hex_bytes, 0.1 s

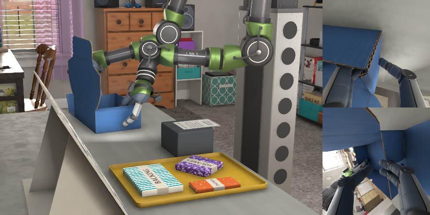R -234 366 1723, 23 56 -79, -16 83 54, 13, tips 0 -15 146, 12 15 147, -12 15 147. L -118 425 1542, -47 88 -1, 35 18 -92, 10, tips 0 12 142, 12 -16 146, -12 -15 145. Base. Camera 454, 0 24 97, 100 -1 0

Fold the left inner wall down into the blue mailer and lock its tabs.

7EA77C7EC800800800BF28007B67FF8008407F58008547FA7FF805802800800800FFF8007F17F380081C7F38008157F5800800800
